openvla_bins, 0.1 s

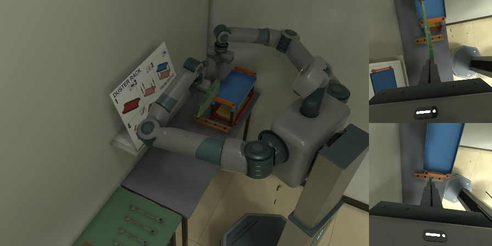R 182 -246 1815, 1 70 72, 87 35 -35, 3. L 75 -113 1680, 15 49 86, 87 35 -35, 2. Base. Camera 1474, -1 -69 -72

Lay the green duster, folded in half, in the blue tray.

135 112 134 127 128 128 8 135 112 134 129 128 128 5 128 128 128
